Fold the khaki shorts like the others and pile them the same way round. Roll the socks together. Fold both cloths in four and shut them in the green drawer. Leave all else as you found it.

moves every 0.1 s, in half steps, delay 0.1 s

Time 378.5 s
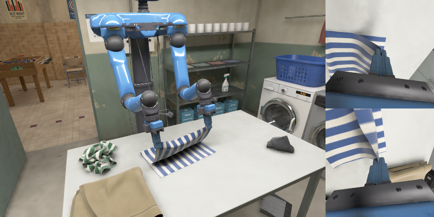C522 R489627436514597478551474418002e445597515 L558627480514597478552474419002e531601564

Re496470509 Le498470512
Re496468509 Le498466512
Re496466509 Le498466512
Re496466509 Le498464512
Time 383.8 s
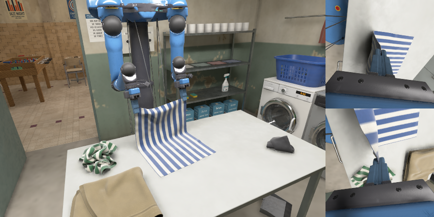C522 R460603485513597478551474418002e420583562 L528603528513597478552474418002e522583612

hold
R506504487504500499500 L508504487501500504500
R515508472510500500500 L515508472503502509500
R522512459512500500500 L522512459505502509500
R525514452511500498500 L527514452505500509500
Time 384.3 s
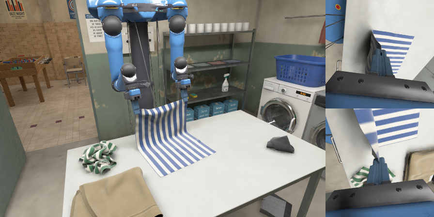C522 R461604482514597481551477417002e423584557 L530604525510597479552477418002e521583608

R525516450511500498500 L528516448504500511500
R523516451510500500500 L527516450504500511500
R522516455510500500500 L526516456505502509500
R522520459508500499500 L523520459503502509500
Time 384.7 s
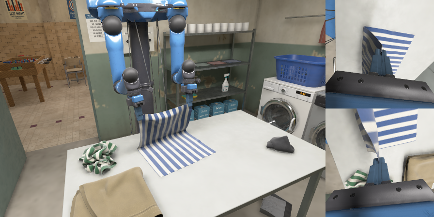C522 R466608471514599490551484415002e429583544 L536608514502598483553484417002e522583596

R522526459508500499500 L522526457503500507500
R522532457508500499500 L522532455505500507500
R522536457508500501500 L522536457505500507500
R520536459508500501500 L521536461505500507500
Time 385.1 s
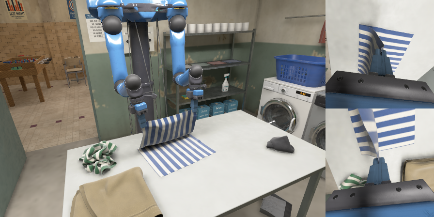C522 R471614462514599497551490415002e433580533 L541614504496599486553491416002e525582585

R516530466508498501500 L518530469503502507500
R512520478506498499500 L512522478503502507500
R506510489 L506510489
hold
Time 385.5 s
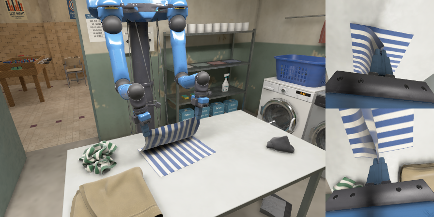C522 R475621454514599504552496415002e437577524 L545621497490599490553497415002e528581578

hold
hold
R500498500502500500500
R500500500
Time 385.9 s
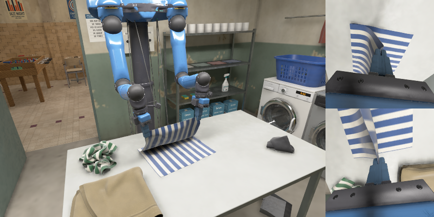C522 R475621454514599504552496415002e437577524 L545621496490599490553496415002e528580577

hold
hold
hold
hold
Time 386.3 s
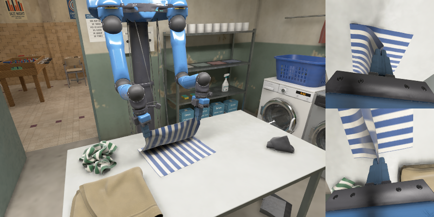C522 R475621454514599504552497415002e437577524 L545621496490599490553497415002e528580577

hold
R494484511494502499500 L494484511494498497500
R488466520487502496500 L488468522491498492500
R482456531485502495500 L480456531490498488500
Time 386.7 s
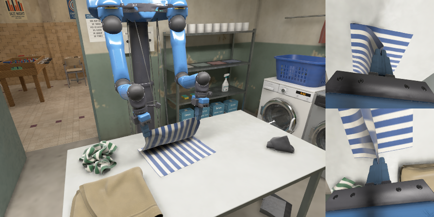C522 R475620454514599502551495414002e436577526 L545620497491599488553495416002e528581579

R477450537487502496500 L477450537488498488500
R475452538487502496500 L477452539488498490500
R475458540487502496500 L475458538489500492500
R474464542489500496500 L474464542491500492500
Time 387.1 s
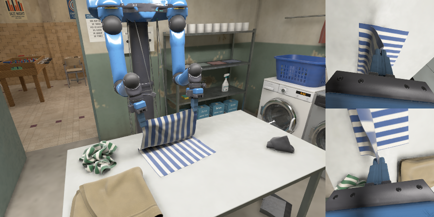C522 R470609462518598490550483415002e431581536 L540609505500598479554482418002e524583589

R472468546491500494500 L472468546491498492500
R469472549491502494500 L469472549491498492500
R468474551489502496500 L467474551491500492500
R472478546489500496500 L472478544491500492500
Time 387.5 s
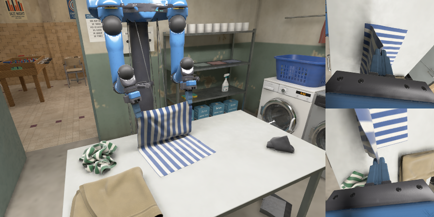C522 R464602472522596482548473416002e426583549 L534602515506596472553473420002e521584602

R478484533491500496500 L480482533493498495500
R489492516494500497500 L489492516496498497500
L497500504
hold
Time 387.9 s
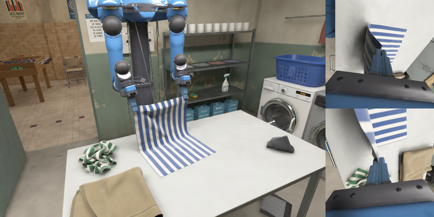C522 R459598480525594475547466419002e422584560 L529598523511594467552466422002e522583611

hold
hold
R500498502
L500498502
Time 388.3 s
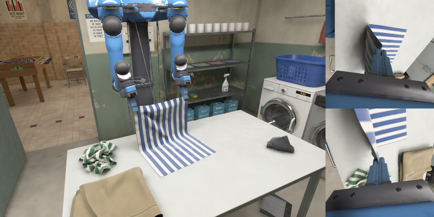C522 R459599479525594475547466418002e422584559 L529599522511594467552467422002e522583611

hold
hold
hold
hold
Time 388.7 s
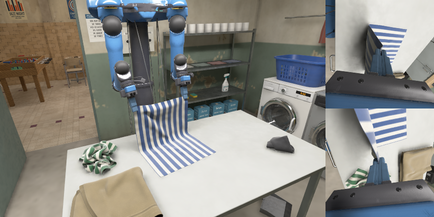C522 R459598480525594475547466418002e422584559 L529598522511594467552466422002e522583611

hold
hold
hold
hold
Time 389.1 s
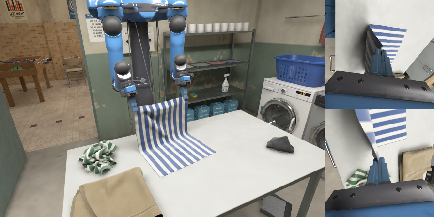C522 R459598480525594475547466418002e422584559 L529598522511594467552466422002e522583611

hold
R508508487506500501500 L506506487504502503500
R515516474509500504500 L515512474507502507500
R520520465511500506500 L520516465510500510500
R523522461513498506500 L523518459511500508500
